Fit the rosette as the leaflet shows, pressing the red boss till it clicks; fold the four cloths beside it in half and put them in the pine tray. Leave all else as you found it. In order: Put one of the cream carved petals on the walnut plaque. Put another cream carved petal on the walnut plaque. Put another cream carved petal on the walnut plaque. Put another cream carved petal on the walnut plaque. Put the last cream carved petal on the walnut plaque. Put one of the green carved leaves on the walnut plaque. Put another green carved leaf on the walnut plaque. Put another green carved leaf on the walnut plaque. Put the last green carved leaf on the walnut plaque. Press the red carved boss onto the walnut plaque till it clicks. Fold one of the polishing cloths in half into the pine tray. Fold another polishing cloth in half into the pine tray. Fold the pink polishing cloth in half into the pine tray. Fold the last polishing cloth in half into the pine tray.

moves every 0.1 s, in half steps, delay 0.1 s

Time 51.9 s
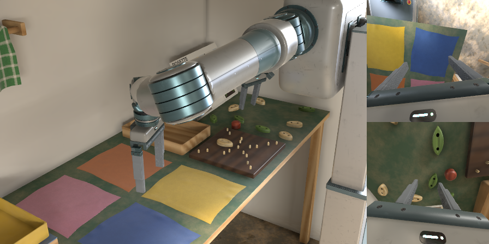C526 R572706717489598518419502441064e663629710 L474673515500600500467500406128e498577438

R561498615511516507500
R561498615511516507500
R561496615511516507500
R561496615509518506500
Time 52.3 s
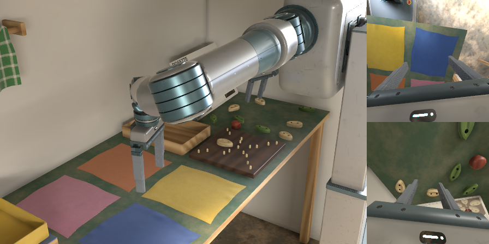C526 R583706739487596525413501451064e672619712 L474673515500600500467500406128e498577438

R559498615509516506500
R555512613509516506500
R549526608509514506500
R538532592509512504500
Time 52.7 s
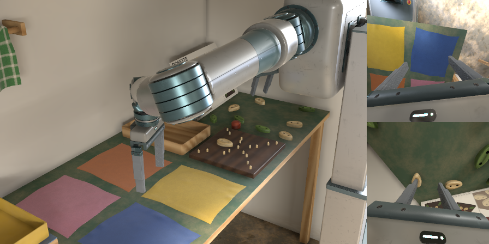C526 R591706756487594530409500458064e676612713 L474673515500600500467500406128e498577438

R527528571508510502500
R516518541
R508506518
hold
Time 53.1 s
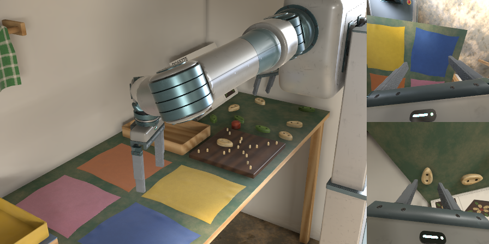C526 R597712771487593535407500464064e675615712 L474672515500600500467500406128e498577438

hold
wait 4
R499498498
hold
hold
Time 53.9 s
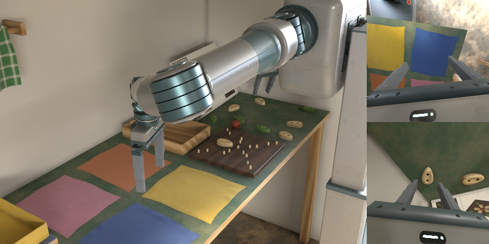C526 R597712771487593535407501464064e675615712 L474673515500600500467500406128e498577438

hold
R501506502499498502500
R500516506499498502495
R501528511499496502500
R498536514500494500500
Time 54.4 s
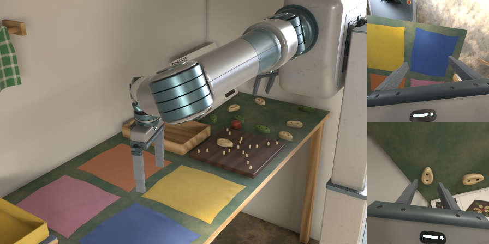C526 R596713771486593535407500463062e675616712 L474673515500600500467500406128e498577438

R498542514
R500546508500496500500
R501540504
R502530501
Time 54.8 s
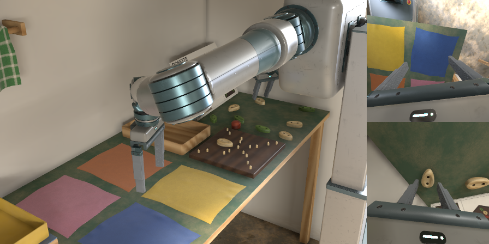C526 R596719773485593534408500461059e672621711 L474673515500600500467500406128e498577438

R502516501
R501506498
hold
hold
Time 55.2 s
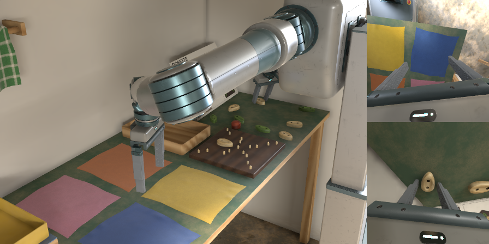C526 R596724774485593534408500460059e671623710 L474672515500600500467500406128e498577438

hold
R502498499500500500460
R502498499500500500460
R502498499500500500460
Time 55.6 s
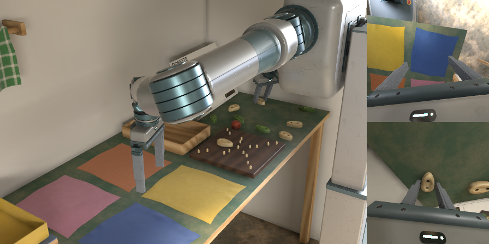C526 R596724774485593534408500460043e671623710 L474673515500600500467500406128e498577438

R500498500500500500490
R500498500500500500490
R500498500500500500490
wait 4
R502478492
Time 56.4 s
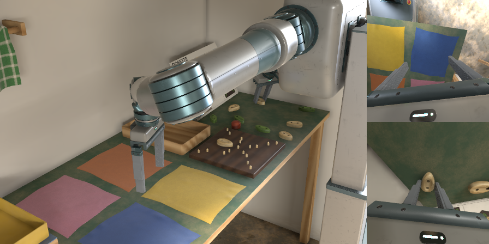C526 R596724774485593534408500460042e671623710 L474673515500600500467500406128e498577438

R498456483
R492430461501506502500e526454513
R484420436499514502500
R475426413500520500500
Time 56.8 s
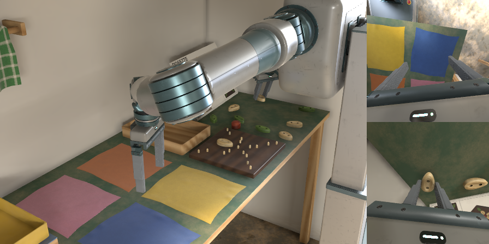C526 R595717770485593535407500462042e673620711 L474673515500600500467500406128e498577438

R468442399498522499500
R463464389500524500500
R460482382500526500500
R461494378500526500500
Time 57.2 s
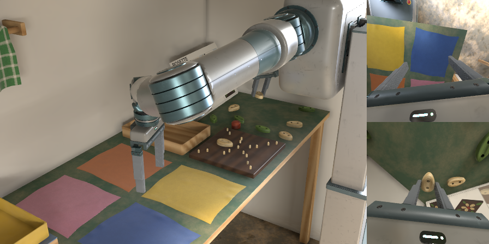C526 R590707753490593536403499475042e675617712 L474673515500600500467500406128e498578438

R462496376498526499500
R460496376498526499500
R460496376500526500500
R460498376500524500500e442582468
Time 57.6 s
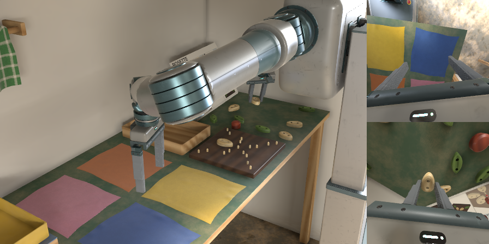C526 R584707735495593537401500488042e670628708 L474673515500600500467500406128e498578438

R459498378500524500500e437582465
R461500378500524500500e430582459
R462502376500522500500
R462502376500522500500
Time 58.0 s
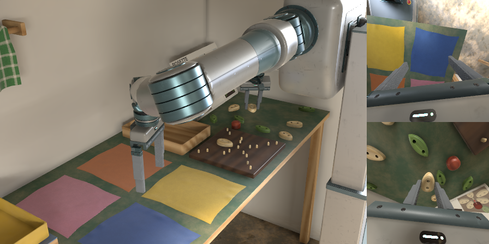C526 R576707712501593538400499504042e660642702 L474673515500600500467500406128e498577438

R461502378500520500500
R465502388500520500500
R466504398500518500500e423542472
R468502407499516502500e411494524
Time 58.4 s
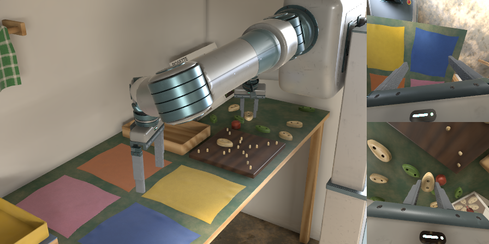C526 R569707691505593537401499516042e648656692 L474673515500600500467500406128e498577438

R468502407498516501500e390454565
R473504406498516499500e375440569
R472508400496518499500e363448549
R471514395496518499500e362462522
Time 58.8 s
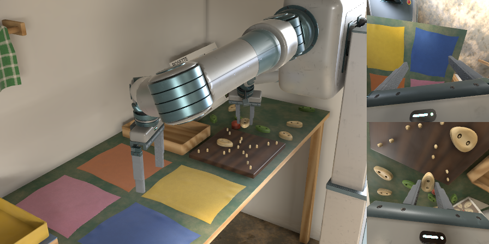C526 R563708675508592537403498525042e630653697 L474673515500600500467500406128e498577438

R473522404496518499500e386486495
R479530422498514499500e422508476
R488528451
hold
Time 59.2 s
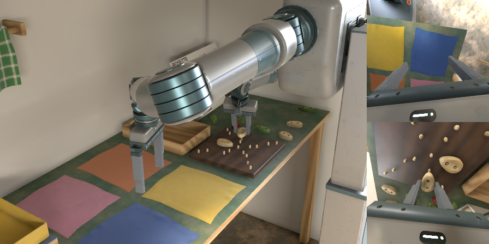C526 R559712660512593536406499534042e610650698 L474673515500600500467500406128e498577438

R502506494
hold
hold
hold
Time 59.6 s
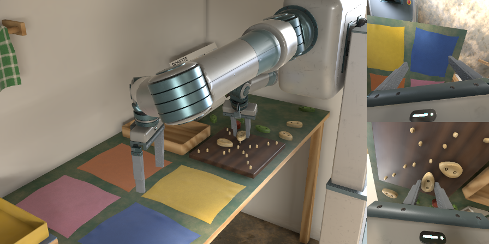C526 R558713658512593535406499535042e608651696 L474673515500600500467500406128e498577438

hold
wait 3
R503500503
R501502502498500499500
R501504502
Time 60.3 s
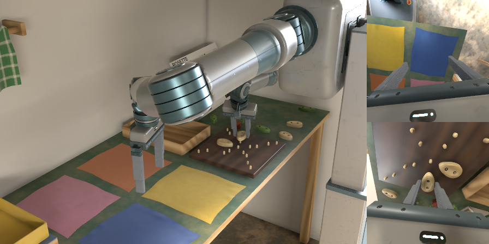C526 R558713658512593535406499535042e608651696 L474673515500600500467500406128e498577438

R502506501
R504510501
R504512501
R502512501
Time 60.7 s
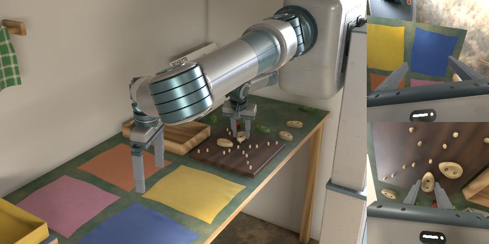C526 R558715658513593534406500535042e609651696 L474673515500600500467500406128e498577438

R502512501
R502514501
R502514501
R502512501
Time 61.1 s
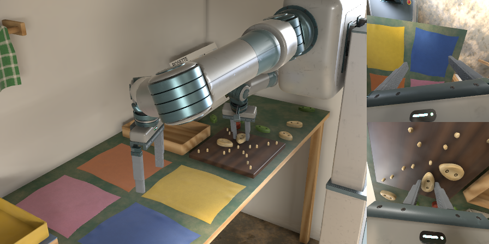C526 R558717658513593535406500535042e609652696 L474673515500600500467500406128e498577438

R502510501
hold
R502506501
hold
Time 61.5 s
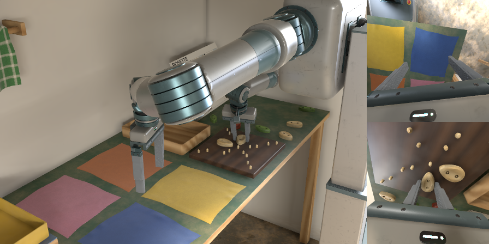C526 R558718658513593535406500535042e610652695 L474673515500600500467500406128e498577438

hold
R502502501
R504500501500500500512
hold
hold
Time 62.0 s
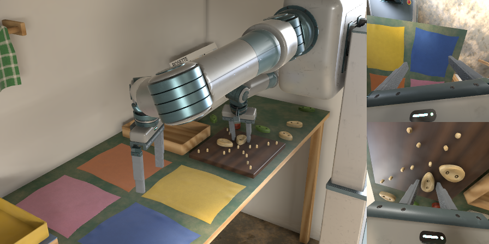C526 R558718658513593535406500535055e609652695 L474673515500600500467500406128e498578438

hold
R502496499
R502488499
R502476501
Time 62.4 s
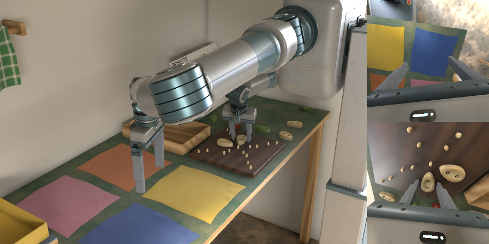C526 R558718658513593535406500535054e610653695 L474673515500600500467500406128e498577438

R502454501e483480516
R502440501e467460531
R502448501e466460528
Re479474517
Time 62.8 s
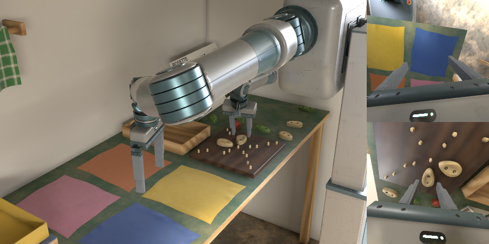C526 R558711658512593535406499535054e607650697 L474673515500600500467500406128e498577438

hold
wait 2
R502500501
R504500501
R514498504496494499500
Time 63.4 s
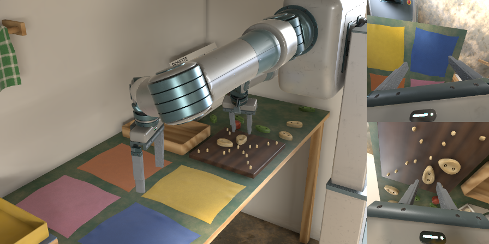C526 R558709658513593535406500535054e605647699 L474673515500600500467500406128e498577438

R527498509494486500503
R545498516488474499500
R559498521486466498504
R568498524484462498500
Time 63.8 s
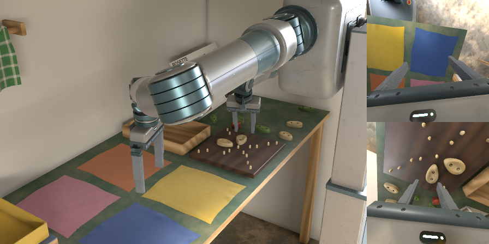C526 R563709660510594532403502526059e609645702 L474673515500600500467500406128e498577438

R571498522482460499500
R571498522482460499500e590440552
R573498523482460497500
R575502523482460497500
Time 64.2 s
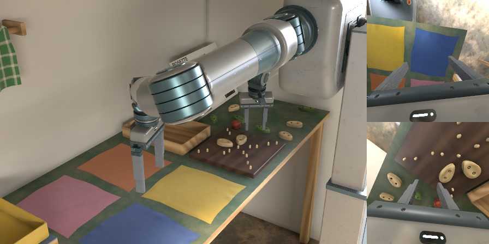C526 R574709664504597524400504502058e624637711 L474673515500600500467500406128e498577438

R576506524482460497500
R578508524482460499500
R580508525482460499500
R580508525482460497500
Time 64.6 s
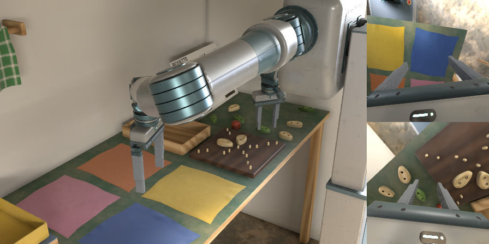C526 R587710668501599514403504478058e641626718 L474673515500600500467500406128e498578438

R580510525482460497500
R580516525484460498500
R578522524484464498500
R567532519488474499500
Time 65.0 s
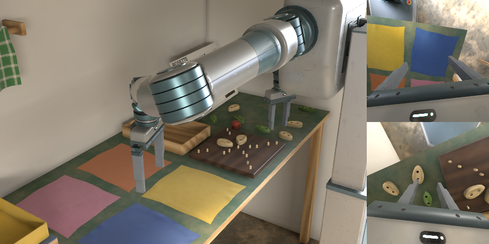C526 R600712672500600504411502455058e659613720 L474673515500600500467500406128e498578438

R552540515492484500500
R530544510e509496496
R514546504
R504542499
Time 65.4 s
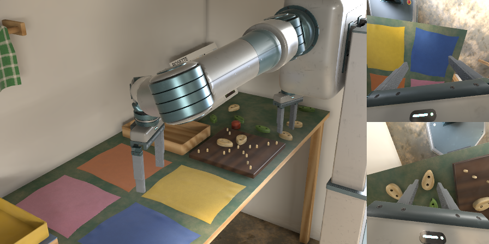C526 R608719675500600499415500447058e667607719 L474672515500600500467500406128e498578438

R501536498
R502522499
hold
R502502501
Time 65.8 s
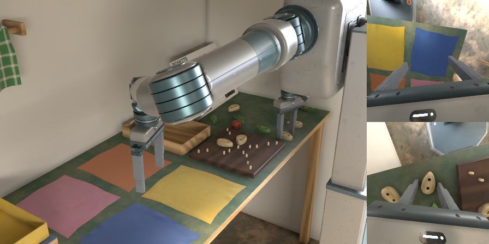C526 R608724675500600499415500447058e665610719 L474673515500600500467500406128e498577438

hold
R500500500500500500460
R500500500500500500460
R500500500500500500460
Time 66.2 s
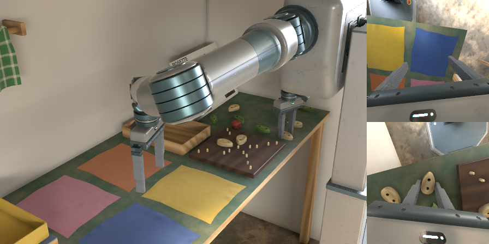C526 R608725675500600499415500447043e665611719 L474673515500600500467500406128e498577438

R502500501500500500490
R502500501500500500490
R502500501502500501490
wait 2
R502500499500500500500
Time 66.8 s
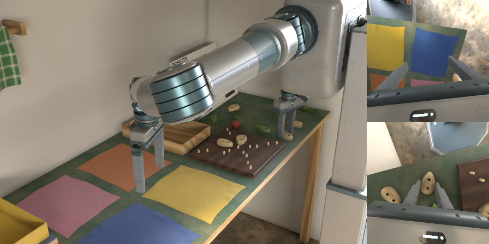C526 R608725675500600500415500447042e665611719 L474673515500600500467500406128e498577438

hold
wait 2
R501478498
R497456497500498500500
R477432486500486500500
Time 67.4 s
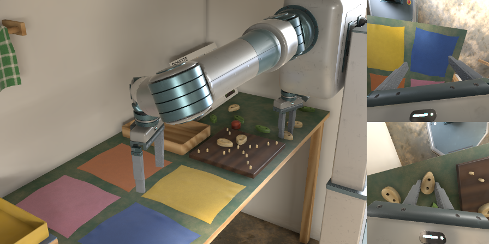C526 R608723675500600500415500447042e665610719 L474673515500600500467500406128e498577438

R456424472500472500500
R440428460500462500500
R434442458500456500500
R436464459500454500500e420526512
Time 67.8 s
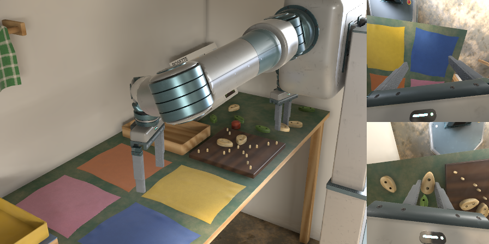C526 R601711670500600500425500434042e662609720 L474673515500600500467500406128e498577438

R442482462500454500500e417528509
R445492463500454500500
R446496463500454500500
R445496463500454500500
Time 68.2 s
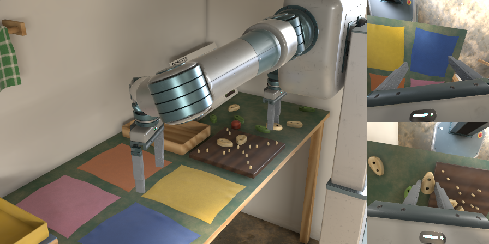C526 R592708665500600500442500418042e649614722 L474673515500600500467500406128e498577438

R445498465500454500500
R445498465500454500500
R445498465500454500500
R445496463500454500500
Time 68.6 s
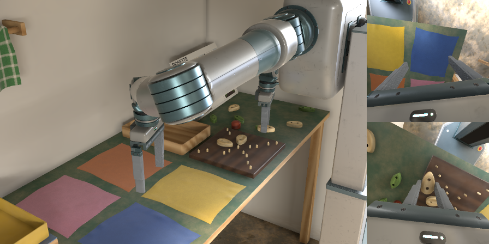C526 R581707658500600500470500405042e635618721 L474673515500600500467500406128e498577438

R444496463500454500500e407510490
R440498462500454500500e404508488
R436502459500454500500e401508485
R433502456499454502500e402508479
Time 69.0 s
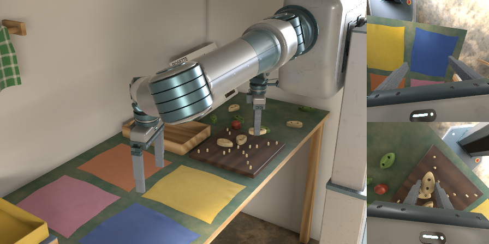C526 R572707652500600500493500400042e620621720 L474673515500600500467500406128e498577438

R433502456499454502500
R433502456499454502500
R432504458500454500500
R432502458500454500500
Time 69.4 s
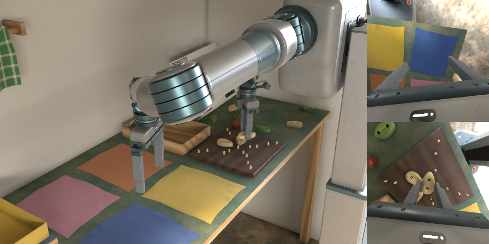C526 R559708644500600500524500403042e603622716 L474673515500600500467500406128e498577438

R432502458500456500500
R433508456499456502500
R435516456499458502500
R442524462499466502500e428502459
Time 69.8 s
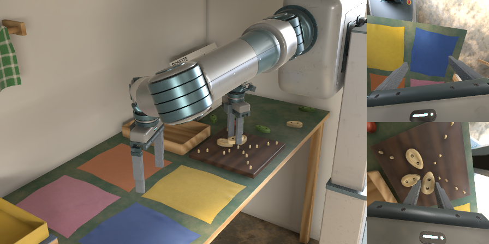C526 R547709636500600500549500413042e588622710 L474673515500600500467500406128e498577438

R452528469500476500500
R470522480
R488512491
R499504498499498502500
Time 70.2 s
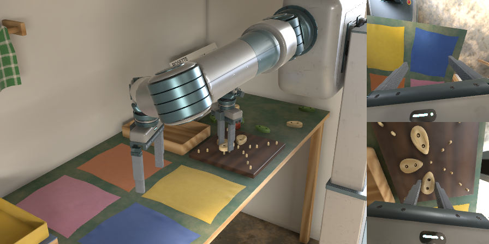C526 R539714631501600500560500420042e578623704 L474673515500600500467500406128e498577438

hold
hold
hold
R504500501
R503502503
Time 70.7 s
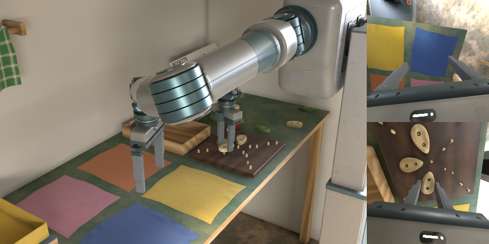C526 R539714631500600500561500421042e578623703 L474673515500600500467500406128e498577438

R505504503
R503508503
R504510501
R502512501
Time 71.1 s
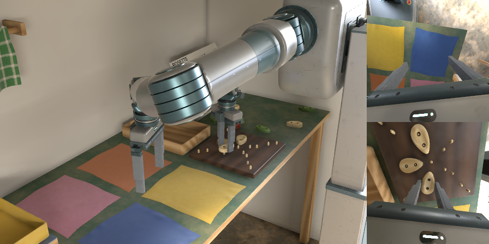C526 R539715632500600500561500421042e578624704 L474673515500600500467500406128e498577438

R502512501
R502512501
R502512501
R502512501
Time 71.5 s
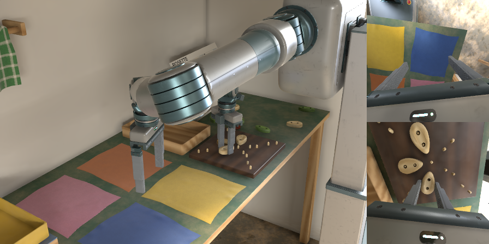C526 R539717632500600500561500421042e579625703 L474673515500600500467500406128e498577438

R502512501
R502510501
hold
R502506501500500500500
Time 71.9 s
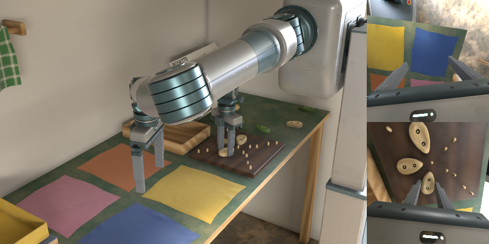C526 R539719632500600500561500421042e579626703 L474673515500600500467500406128e498577438

hold
hold
R504502501
R504500501500500500512
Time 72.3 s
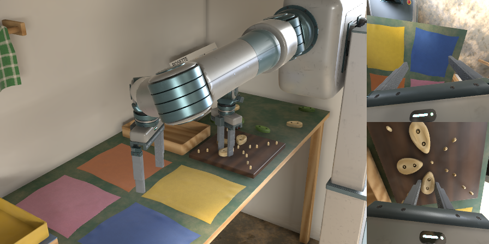C526 R539719632500600500561500421042e579626703 L474673515500600500467500406128e498577438

hold
R502496501
R502486499
R502474499
